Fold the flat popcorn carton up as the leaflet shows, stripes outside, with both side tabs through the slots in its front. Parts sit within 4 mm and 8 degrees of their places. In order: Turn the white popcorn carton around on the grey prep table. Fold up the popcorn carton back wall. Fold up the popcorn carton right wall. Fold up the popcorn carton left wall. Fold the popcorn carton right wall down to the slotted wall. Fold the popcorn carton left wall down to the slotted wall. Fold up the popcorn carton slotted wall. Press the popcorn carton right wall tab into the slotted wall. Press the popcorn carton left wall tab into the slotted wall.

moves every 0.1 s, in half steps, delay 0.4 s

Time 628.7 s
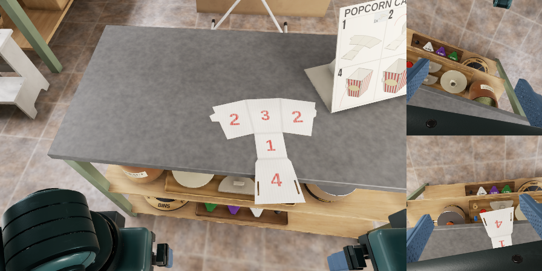C560 R554609261500600499400500497110e580578195 L465611262501600500400501497110e401572226

hold
B504501500
B514504500
B529508500
B542512500
B552515500
B558517500
B561517500
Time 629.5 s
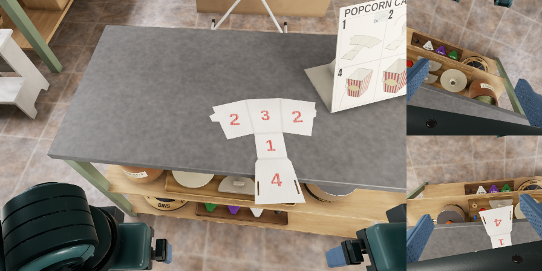C560 R553609266500600500400500497110e578578200 L463611267500600501400500497110e399572231

B558516500
B551514500
B541512500
B529508500
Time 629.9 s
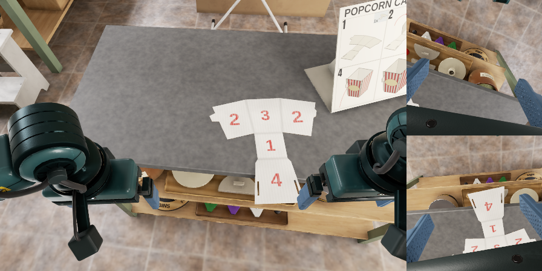C560 R545609290500600500400500497110e570578223 L456611290501600501400501497110e392572254

B514504501
hold
hold
hold
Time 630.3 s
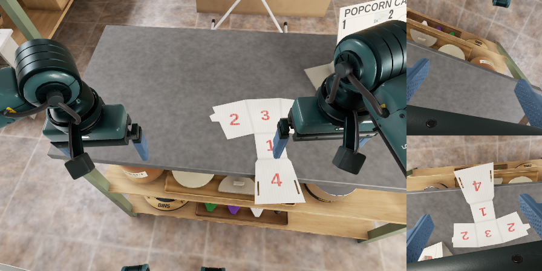C560 R539609308500600499400500497110e565578241 L450611309501600500400501497110e386572272

hold
hold
hold
R499512512e507510514
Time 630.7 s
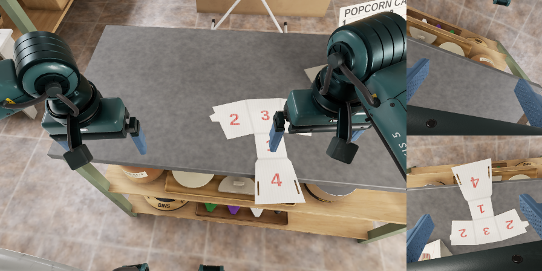C560 R539609308500600499400500497110e565578242 L450611309501600500400501497110e386572273

R500528527e514518528
R502550548e512518540
R502566562
R501578570
R501582570e510528558
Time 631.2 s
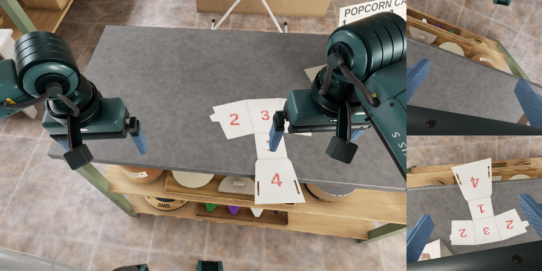C560 R539611310500600500400500497110e566580245 L450611309501600501400501497110e386572273

R502584566e510532558
R502588564e510538558
R501590560e507538553
R500592555502502500500e503536550
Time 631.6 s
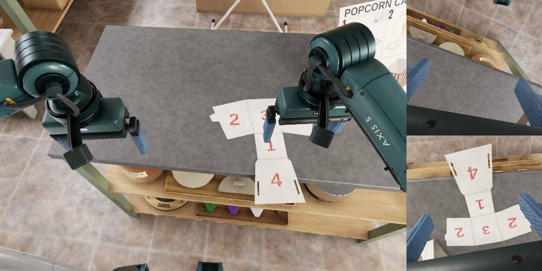C560 R540625322500600499400500497110e567583255 L450611309501600501400501497110e386572273

R501594549
R501598543
R501598533
R501596525
